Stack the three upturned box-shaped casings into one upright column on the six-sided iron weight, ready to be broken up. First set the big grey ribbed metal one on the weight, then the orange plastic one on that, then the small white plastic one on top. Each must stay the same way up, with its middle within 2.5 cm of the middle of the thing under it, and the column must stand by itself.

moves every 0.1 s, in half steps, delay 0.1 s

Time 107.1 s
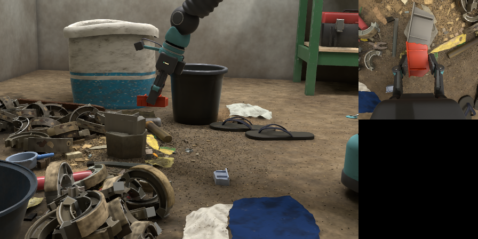C513 R479556582465594507519500598048e569442549

R415496521500534502500
R430512517500522502500
R453524511
R477522506
hold
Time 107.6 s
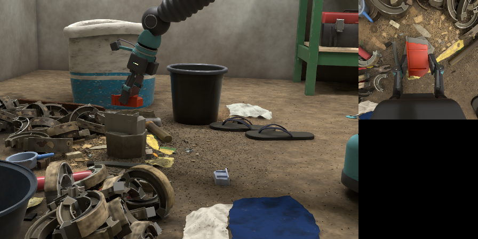C513 R464559586467593512535500594048e565463548

R500500500
hold
hold
R502514500
R502526502
R502528502
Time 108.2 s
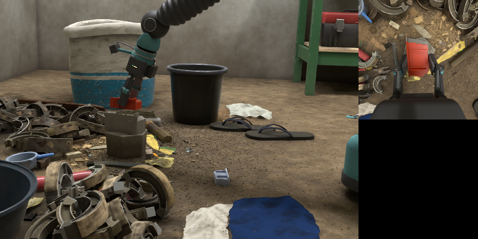C513 R464563586466593512535500594048e565465548

R500518500502502500524
R500512500
R500504500500500500500
hold
hold
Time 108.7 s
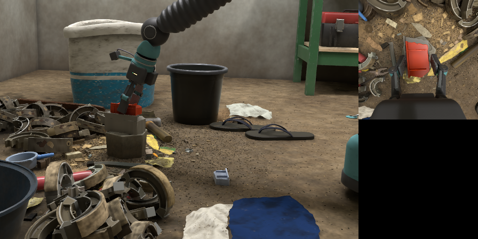C513 R464565586467593513535500594072e565468548

hold
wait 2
R502484498
R507466495
R519448488
R535446475500504500500
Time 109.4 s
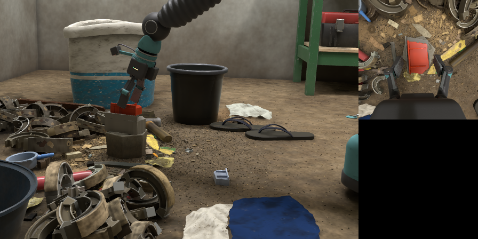C513 R466559585466593513535500594072e565459547

R553460455500514500500
R569486439498526498500
R571504437498532498500
R564512442498534498500
R560516446498534498500
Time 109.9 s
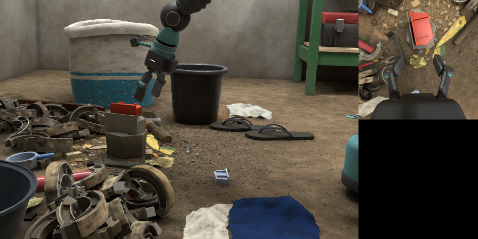C513 R484556570471594520558501582072e568436539

R558516448498534498500
R558516448498534498500
R560516446498536498500
R562516444498538498500
R562518440498538498500
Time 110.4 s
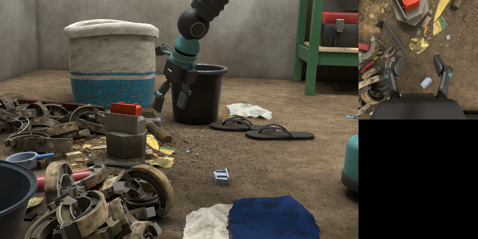C513 R498560557479594526579501562072e568428530

R564518440498538498500
R566520440498538498500
R566522440498540498500
R564524442498540498500
R562530444498538500500
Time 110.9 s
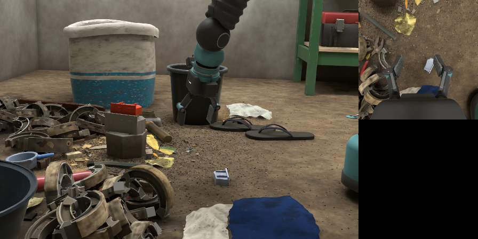C513 R515565541490595531595500531072e568426519

R560540448498538500500
R555558451498536500500
R548572459498532500500
R533570475498520498500
R515556489
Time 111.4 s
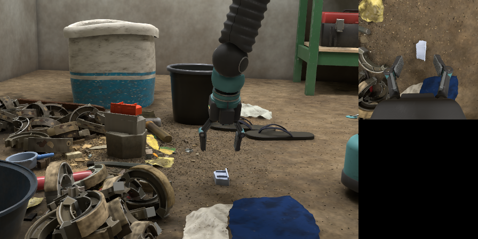C513 R528580530499595531600500503072e564435511

R504534496500502500500
hold
hold
hold
hold
R499514506500502500500
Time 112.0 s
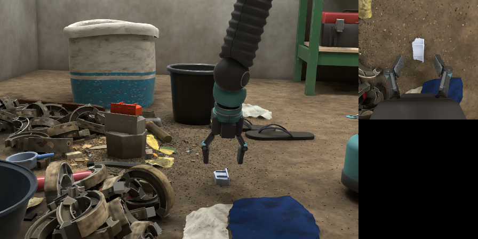C513 R529585529500595531600500502072e563439511

R499528512
R498544518500504500500
R498550520500504500460
R499540514500504500460
R499520508500502502460
